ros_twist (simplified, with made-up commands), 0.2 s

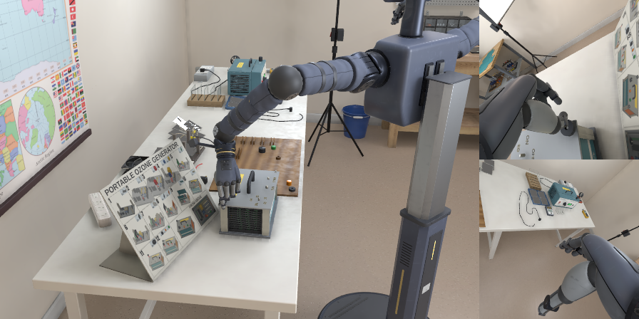R 356 -407 548, 0 0 -100, 100 0 0, 96, tips 15 -12 123, 21 106 124, 4 106 125, -13 107 122, -28 104 102. L 184 674 135, -2 3 -100, 85 -52 -3, 4, tips 16 -39 121, 15 -71 125, 6 -44 74, -10 -40 66, -21 -39 59. Base. Camera -925 1447 909, 72 -55 -42, -60 -80 0

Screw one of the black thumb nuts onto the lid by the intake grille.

right_twist: {linear: {x: -0.002, y: -0.007, z: -0.002}, angular: {x: 0.00, y: 0.00, z: 0.00}}
right_gripper: {position: 0.096}
right_thumb: {thumb_x: 0.000, thumb_y: 0.000, thumb_z: 0.000}
right_index: {index_x: 0.000, index_y: 0.000, index_z: 0.000}
right_middle: {middle_x: 0.000, middle_y: 0.000, middle_z: 0.000}
right_ring: {ring_x: 0.000, ring_y: 0.000, ring_z: 0.000}
right_little: {little_x: 0.000, little_y: 0.000, little_z: 0.000}
left_twist: {linear: {x: 0.009, y: -0.011, z: -0.006}, angular: {x: -0.02, y: -0.01, z: 0.54}}
left_gripper: {position: 0.051}
left_thumb: {thumb_x: 0.005, thumb_y: 0.000, thumb_z: -0.001}
left_index: {index_x: 0.000, index_y: 0.000, index_z: 0.000}
left_middle: {middle_x: 0.000, middle_y: 0.000, middle_z: 0.000}
left_ring: {ring_x: 0.000, ring_y: 0.000, ring_z: 0.000}
left_little: {little_x: 0.000, little_y: 0.000, little_z: 0.000}
cmd_vel: {linear: {x: 0.000, y: 0.000}, angular: {z: 0.00}}
